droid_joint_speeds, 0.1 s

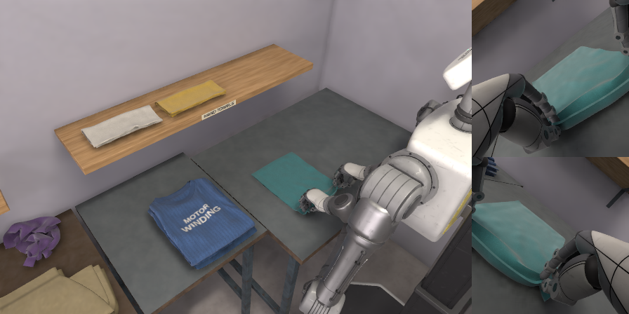R joints 33 48 -106 125 -31 -85 111, 390 -135 34, 25 3 -97, 96 8 26, 0, tips 19 50 132, 26 64 136, 7 56 133, -11 55 131. L joints 0 25 -69 117 -40 -73 72, 389 49 32, 26 -3 -97, -96 8 -26, 0, tips 18 -45 132, 24 -61 135, 6 -61 134, -12 -57 132. Torso joints 813. Base. Camera -128 865 1139, 57 -48 -67, -64 -77 0

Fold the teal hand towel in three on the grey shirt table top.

[0.04, 0.01, -0.03, 0.05, 0.02, -0.04, 0.00, 1.00, 0.000, 0.000, 0.000, 0.000, 0.000, 0.000, -0.008, -0.013, -0.002, 0.000, 0.000, 0.000, 0.00, 0.00, 0.01, 0.05, 0.02, -0.04, -0.04, 1.00, 0.000, 0.000, 0.000, 0.000, 0.000, 0.000, 0.000, 0.000, 0.000, 0.000, 0.000, 0.000, 0.000, 0.000, 0.000, 0.00]
